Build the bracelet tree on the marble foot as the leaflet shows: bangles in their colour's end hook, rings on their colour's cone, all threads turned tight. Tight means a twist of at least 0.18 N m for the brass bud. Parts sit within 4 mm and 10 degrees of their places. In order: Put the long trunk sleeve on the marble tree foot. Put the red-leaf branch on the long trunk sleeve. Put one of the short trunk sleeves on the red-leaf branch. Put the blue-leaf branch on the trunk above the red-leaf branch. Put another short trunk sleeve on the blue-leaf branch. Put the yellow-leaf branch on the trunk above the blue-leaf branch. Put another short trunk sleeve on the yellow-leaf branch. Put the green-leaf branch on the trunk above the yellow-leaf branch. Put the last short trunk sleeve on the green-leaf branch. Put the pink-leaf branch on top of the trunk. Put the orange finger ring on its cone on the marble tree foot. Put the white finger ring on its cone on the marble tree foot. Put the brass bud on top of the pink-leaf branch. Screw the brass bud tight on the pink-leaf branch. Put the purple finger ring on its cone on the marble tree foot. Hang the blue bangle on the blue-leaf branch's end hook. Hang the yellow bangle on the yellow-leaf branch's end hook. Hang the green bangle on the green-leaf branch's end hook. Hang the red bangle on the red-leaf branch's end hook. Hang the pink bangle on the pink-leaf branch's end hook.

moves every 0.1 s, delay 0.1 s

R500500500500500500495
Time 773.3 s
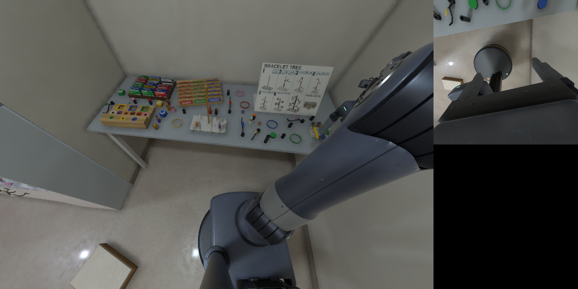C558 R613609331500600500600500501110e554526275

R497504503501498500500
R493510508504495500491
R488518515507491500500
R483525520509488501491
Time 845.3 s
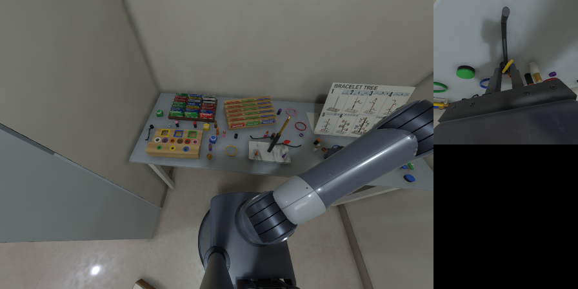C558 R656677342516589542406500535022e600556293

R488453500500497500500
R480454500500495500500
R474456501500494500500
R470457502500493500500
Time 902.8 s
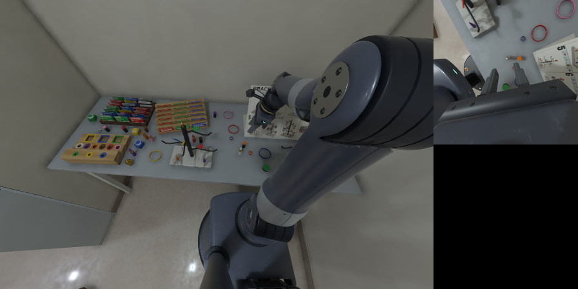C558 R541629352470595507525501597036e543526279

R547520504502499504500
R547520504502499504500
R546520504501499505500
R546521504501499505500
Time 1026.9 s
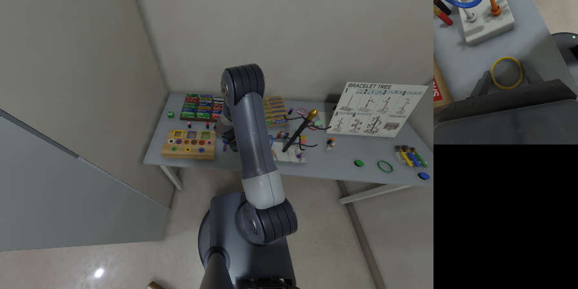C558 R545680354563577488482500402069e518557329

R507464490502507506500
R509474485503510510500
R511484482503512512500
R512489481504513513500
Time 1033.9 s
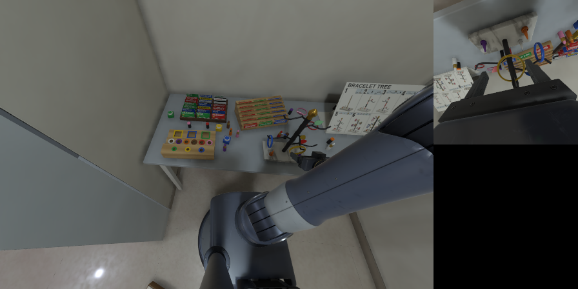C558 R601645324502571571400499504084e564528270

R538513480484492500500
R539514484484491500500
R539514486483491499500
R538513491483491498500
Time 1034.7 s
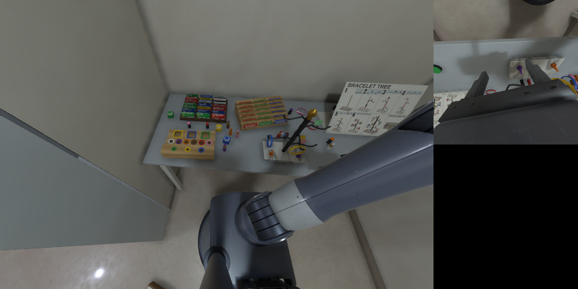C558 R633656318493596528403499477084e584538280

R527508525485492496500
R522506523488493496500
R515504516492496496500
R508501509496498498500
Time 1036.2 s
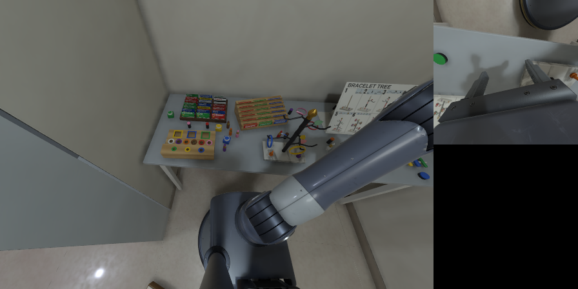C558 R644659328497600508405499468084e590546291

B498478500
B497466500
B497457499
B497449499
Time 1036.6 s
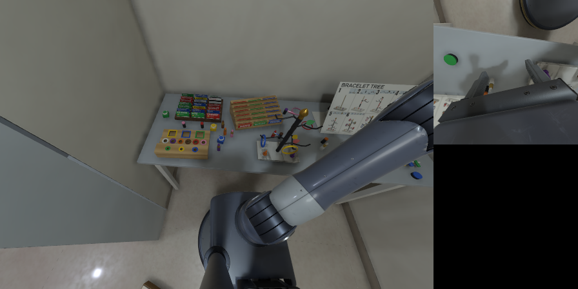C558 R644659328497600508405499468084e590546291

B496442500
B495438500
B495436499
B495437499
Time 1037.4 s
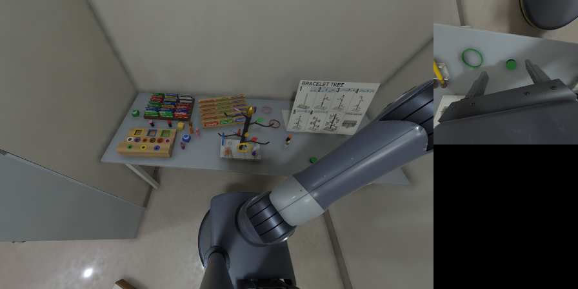C558 R643659328496600508405499468084e589546291

B498469500
B498480500
B499491500
hold
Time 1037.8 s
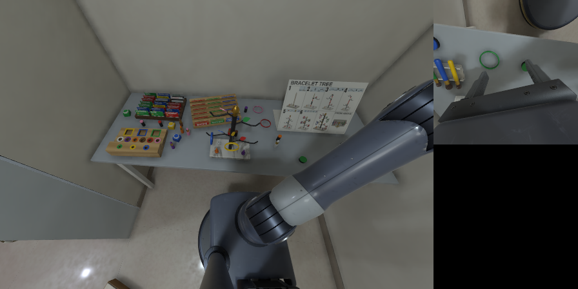C558 R643659328496600508405499468084e589546291

hold
hold
hold
R501501500497498499500
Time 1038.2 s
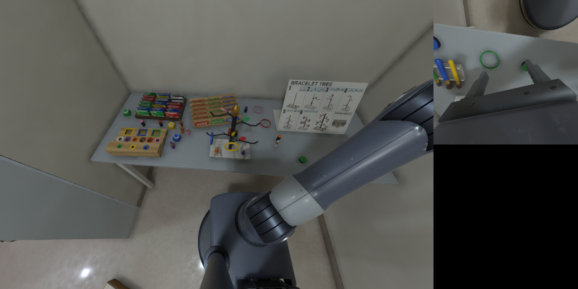C558 R644659328496600508405499468084e590546291

R503503501494496497500
R505506503491495496500
R507507503488493495500
R508508503487492494500
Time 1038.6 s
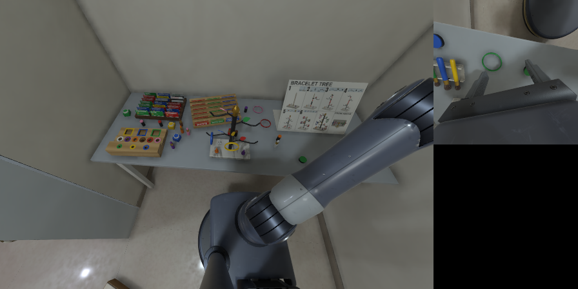C558 R646661328501600497408499462084e590548294

R508508504487492493503
R508508504487492493500
R509507503487492492500
R510507504488492492500
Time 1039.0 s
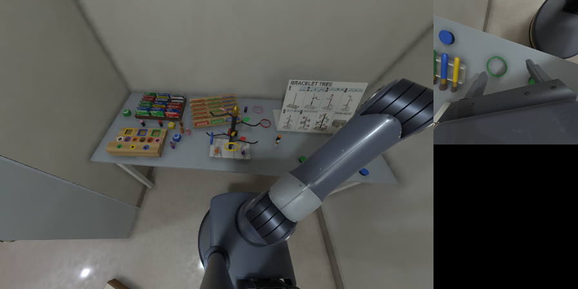C558 R650665330512597478413499450087e591553302

R509507504488492492500
R509507504488492491500
R509507504488491490500
R509506505489492490500
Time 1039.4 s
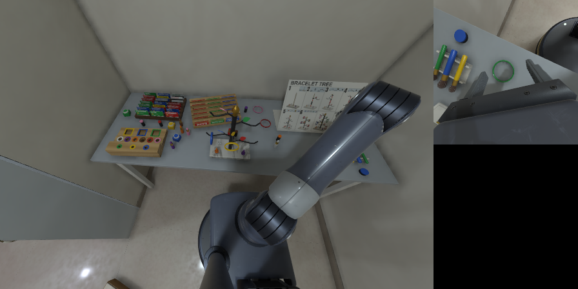C558 R654668332528588463420500440087e592559310

R509505505490493491500
R507504503492494493500
R504503502495495495500
R502501500497498497500
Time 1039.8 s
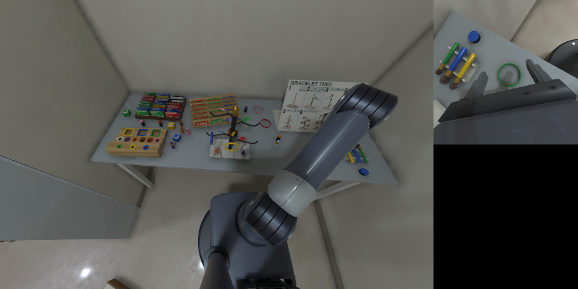C558 R658671334543578454427500431087e591565317

hold
R500500500
R500500500500499500500
hold
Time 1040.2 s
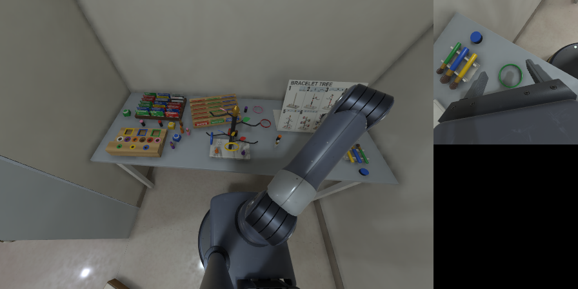C558 R658671334544577454428500431087e591566317

R499499499
hold
hold
R499507499
R499515499
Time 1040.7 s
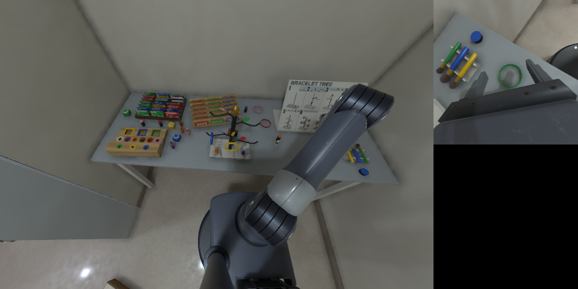C558 R658671334545577454428500430087e591566317

R498522500
R498525500
R499523500
R500517499
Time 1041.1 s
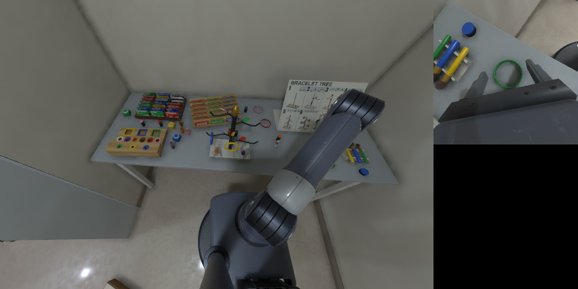C558 R657681334544577454428500430087e593572320

R499509499
hold
hold
R500499500500501500478
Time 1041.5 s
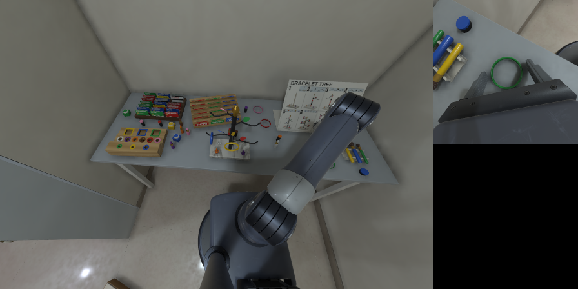C558 R657685334545577454428500430087e594575321

hold
hold
hold
hold
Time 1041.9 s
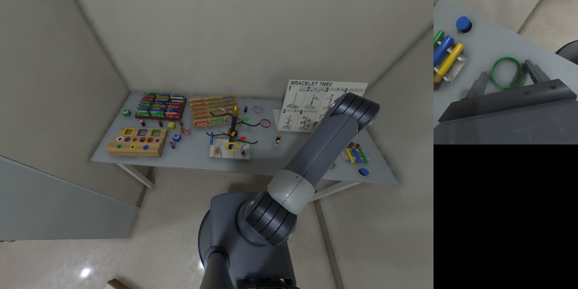C558 R658685334544577453428500431079e594575321

hold
hold
hold
R499499499500500499495
hold
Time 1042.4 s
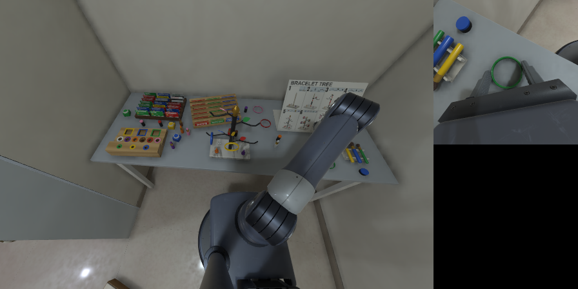C558 R657685334544576453428500431068e594575321

hold
hold
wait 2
R500488499500500500504
R499475500501499501500
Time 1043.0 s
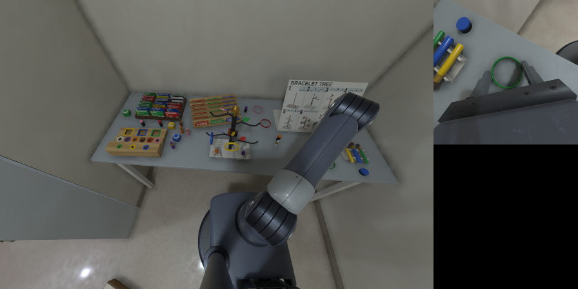C558 R657683334545576453428500431068e594574321

R491465502503498503500
R482462503505497506500
R472468506509495509500
R465480507511493512500
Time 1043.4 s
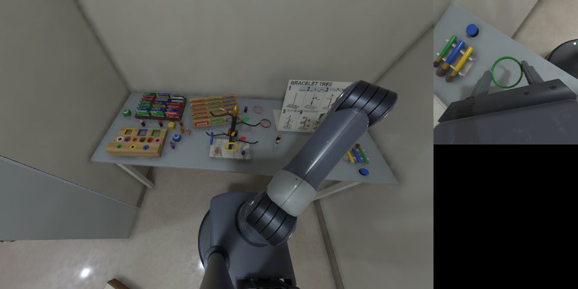C558 R650668336540583462432500427068e587559314

R462485508511492513500
R463486509510492513500
R462485509510493514500
R461485508510493515500
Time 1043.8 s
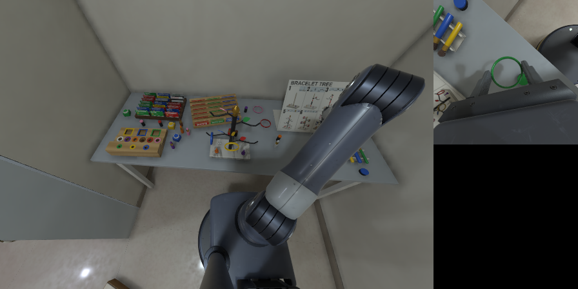C558 R634662340526595481441500420068e579547306

R460484508510492515500
R461484508510492515500
R460484509509492516500
R460484508508492516500
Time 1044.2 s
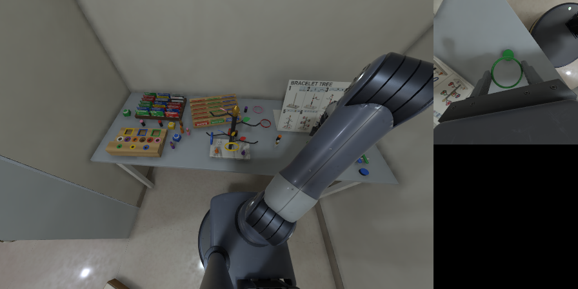C558 R617655344506600497451500413068e572539299

R460484508508492516500
R461483508508493516500
R461483507507493516500
R460482507506492517500
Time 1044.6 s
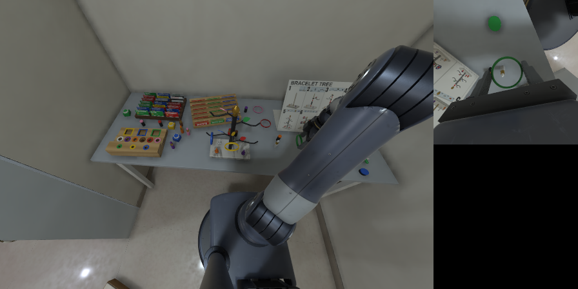C558 R599647347483598508461501408068e567535294

R460482507505492517500
R460482506505492517500
R461482505505492517500
R461482506505492518500
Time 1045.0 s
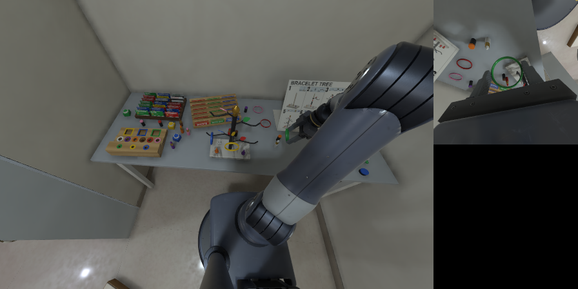C558 R584640350461591512471500404068e565534293

R460482506504492518500
R461482505503492517500
R462481505503492517500
R464482504502493516500
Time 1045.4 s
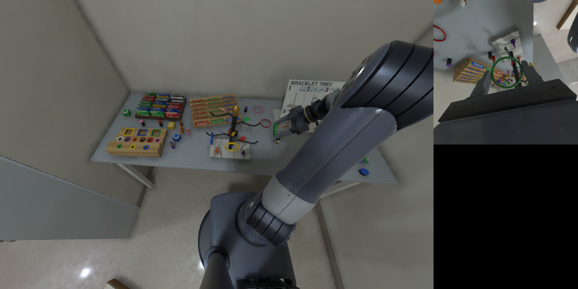C558 R567632353438577511483500402068e564534294

R472485503502495513500
R480489502501496510500
R489494501
R496498500500499502500
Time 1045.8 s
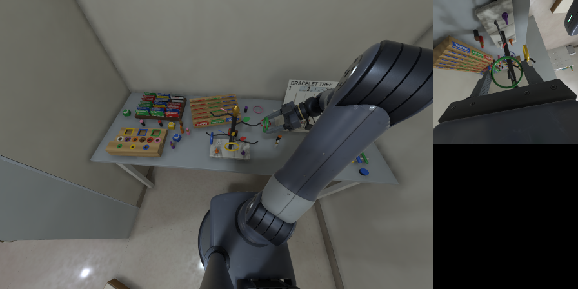C558 R555627354424565507491500400068e563534296

hold
hold
hold
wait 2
R492501500
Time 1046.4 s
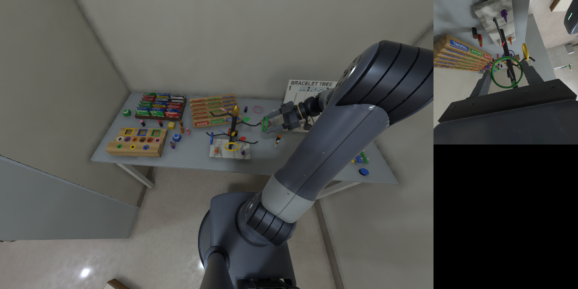C558 R555626354424564507491500400068e563535297

R483503501
R479508501
R480513501
R483515501
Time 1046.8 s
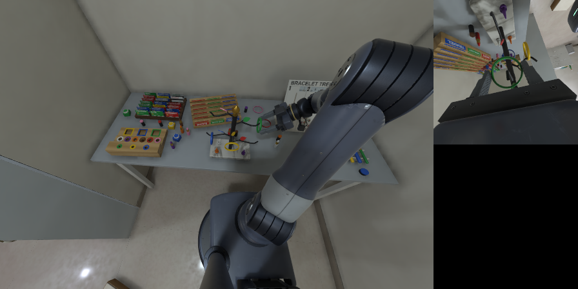C558 R547630355424564507491500400068e561534298

R488515500
R492513500
R496510500
R499505499
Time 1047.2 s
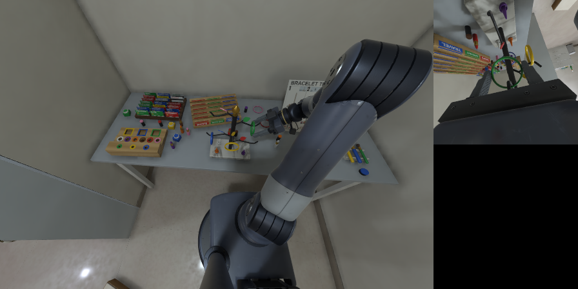C558 R543636355424564507491500400068e561536301

R500502499
hold
hold
R500500499500499499516
hold
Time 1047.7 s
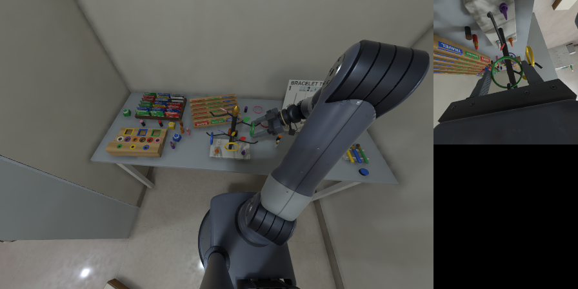C558 R543636355424564507491500400068e561536301

R500500500500500500500
hold
R505496499
R513489498
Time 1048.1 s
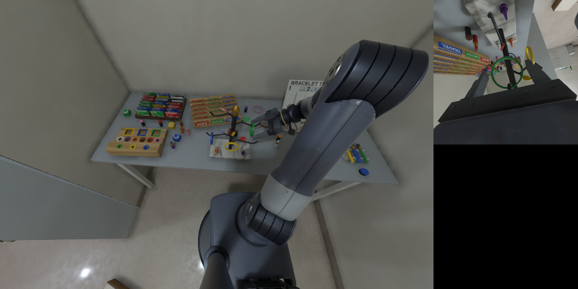C558 R544636355424564507491500400084e561536301

R520489502500500497500
R524496510500499491500
R522506517499499486500
R518514521499499483500
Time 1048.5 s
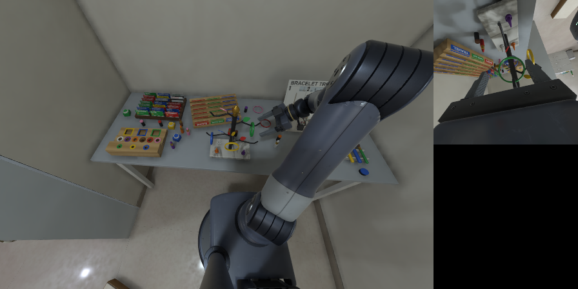C558 R552634358430571506492500400084e562536300

R515519523499498482500
R514520524499498482500
R514519524499499482500
R514518523500499482500
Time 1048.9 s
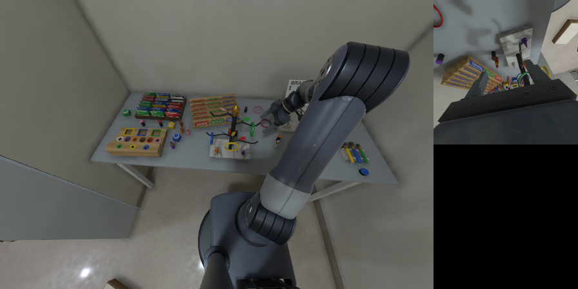C558 R560643370454589502495500400084e560539307

R515519523500499482500
R515519523500499482500
R515518523500499482503
R515517523500498482500
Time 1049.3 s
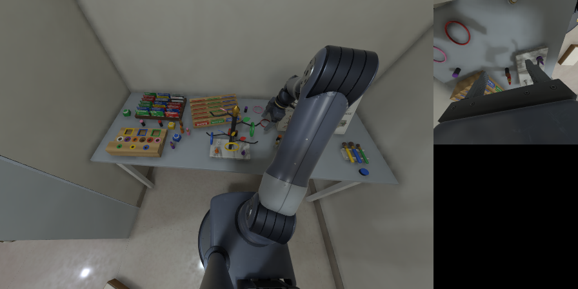C558 R567652380479598501497500400087e557544315

R515517523500498482500
R515517523500499482500
R515516523500499482500
R515516523500498482500
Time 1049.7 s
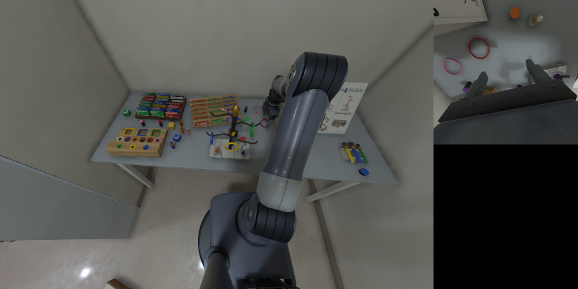C558 R573659391507600500499500400087e554551324

R515516523501498482500
R515516523501499482500
R515515523501499482500
R514514522501498483500
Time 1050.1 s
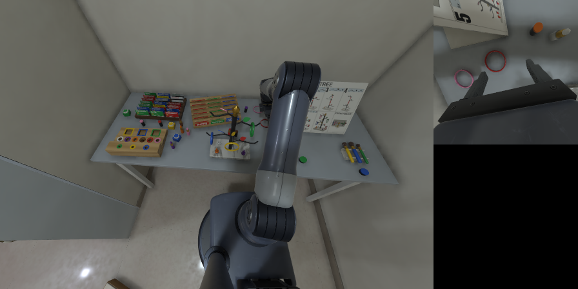C558 R579666400530595500501500400087e551558331

R512512518501498485500
R509508513501499489500
R505504508501500493500
R503502504
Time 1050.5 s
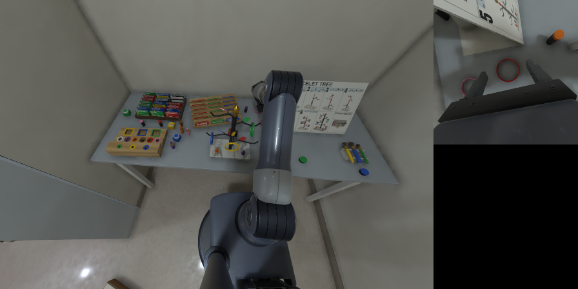C558 R584671408549587502503500400087e548569339

R501501500500500499500
R501499499
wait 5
R501499499
hold
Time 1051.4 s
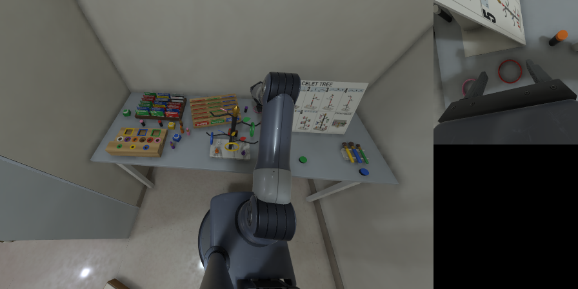C558 R584671408550587502503500400087e548570340

hold
hold
R500507498
R500515498
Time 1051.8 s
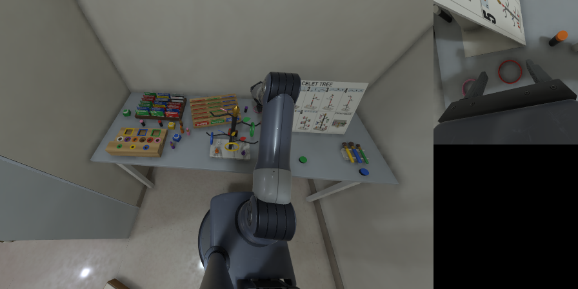C558 R585672408550587502503500400087e548570340

R500523498
R500525498
R500523498
R501518499
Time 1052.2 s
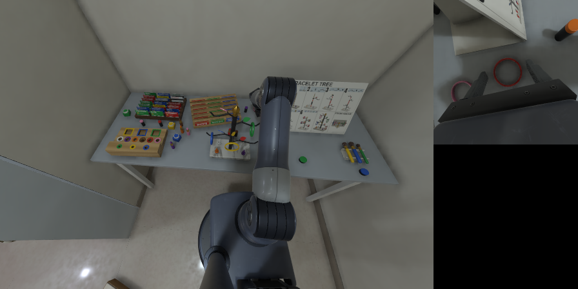C558 R585683408550587502503500400087e548576343

R501509499
hold
hold
R500499499500500500478
hold
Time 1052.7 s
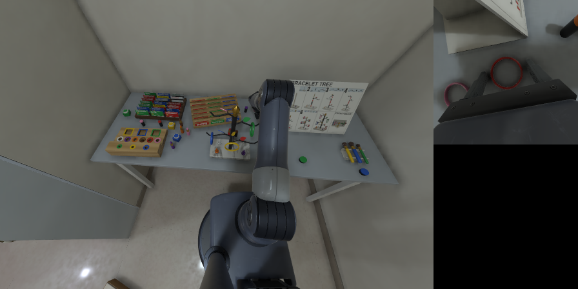C558 R585685408550587502503500400087e548578344

hold
hold
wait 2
R500500500500500500494
hold
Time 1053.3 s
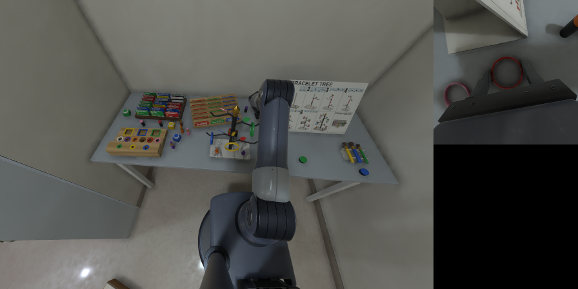C558 R585685408550587502503500400069e548578344

hold
hold
hold
R500488499
R500476498
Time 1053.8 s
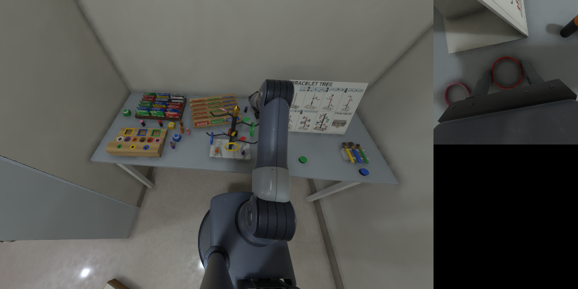C558 R585684408550587502503500400069e548577343

R498467493500500505500
R495468487499500510500
R493479482499501514500
R491491478500502517500
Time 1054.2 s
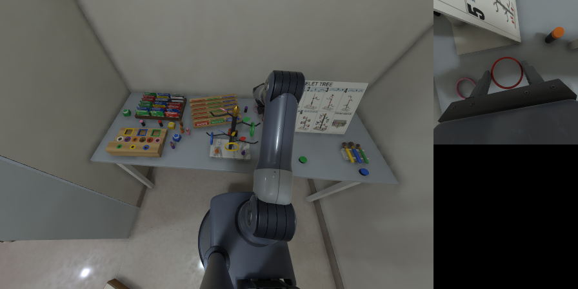C558 R583672404541591501503500400069e549568338

R491498476500502519500
R491498476499501519500
R490498477499501519500
R490497477500502519500
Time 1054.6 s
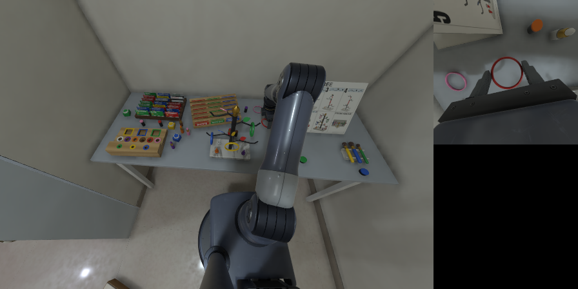C558 R578671393511599500500500400069e556558330

R491497477500502518500
R491496477500501518500
R490496477500501519500
R490496476500501519500
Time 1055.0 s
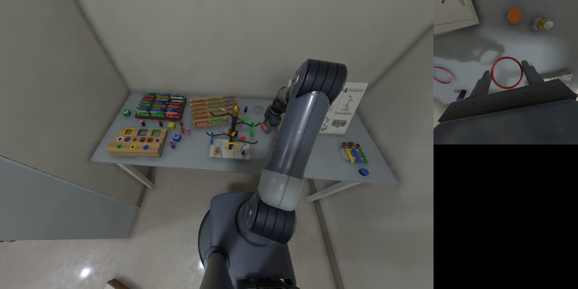C558 R574670385486599501498500400069e561555326

R490496476500502519500
R490495477500502519500
R491495478501501518500
R490495477501501519500
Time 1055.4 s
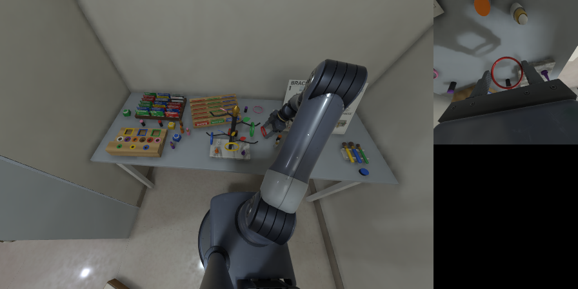C558 R570668375459591502496500400069e567553321

R490494477500501519500
R491494477500501518500
R491494477501502519500
R492494477501502518500
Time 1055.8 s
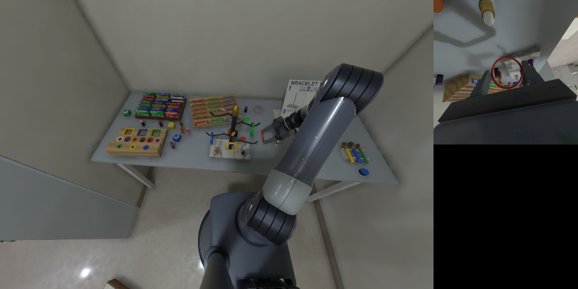C558 R565665364432574505493500400069e577555318

R492494477501501518500
R492494479501501517500
R494495484501501514500
R496496488501500510500
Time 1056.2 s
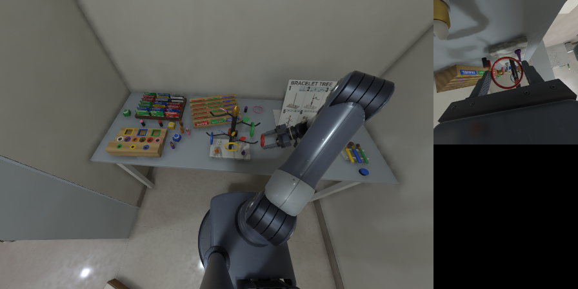C558 R562663355417555508491500400069e584558317

R498498493500500505500
R498499497500500502500
hold
hold
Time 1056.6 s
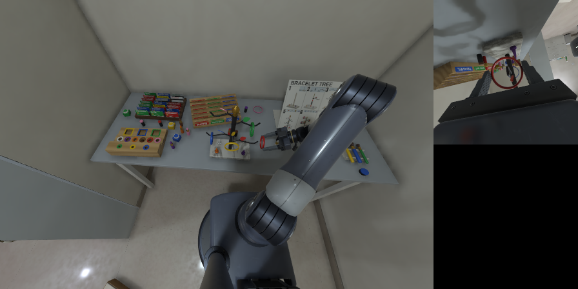C558 R561662354414550508491500400069e585559316

R500500499
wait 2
R492501500
R483504502
R479509502
R480514501
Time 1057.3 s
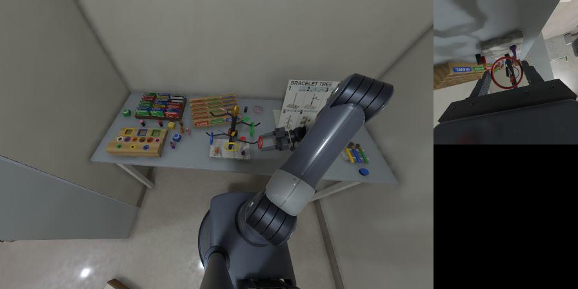C558 R557664354414550508491500400069e583560319

R482516501
R486516501
R492514500
R497510500
